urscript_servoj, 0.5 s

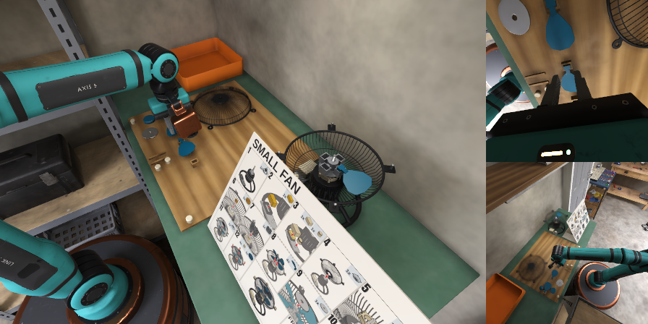R joints -18 -11 113 2 77 108, 515 158 86, 0 3 -100, 100 -1 0, 28. Base. Camera 385 -523 637, 31 59 -74, 86 -51 -5
servoj([-0.3201, -0.1942, 1.9768, 0.0313, 1.3432, 1.8919])
rq_move(190)
set_base([0.000, 0.000, 0.0000])

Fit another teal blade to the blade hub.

servoj([-0.3238, -0.1823, 2.0332, 0.0318, 1.2759, 1.8888])
